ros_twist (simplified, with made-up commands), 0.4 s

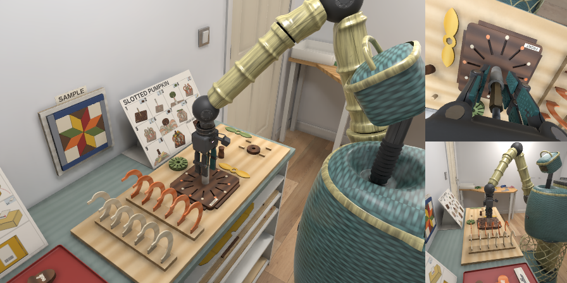R 573 -13 106, 0 -1 -100, 0 100 -1, 37. Camera 37 721 803, 48 -69 -54, -82 -58 2

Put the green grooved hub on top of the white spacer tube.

twist: {linear: {x: 0.000, y: 0.000, z: 0.000}, angular: {x: 0.00, y: 0.00, z: 0.00}}
gripper: {position: 0.044}
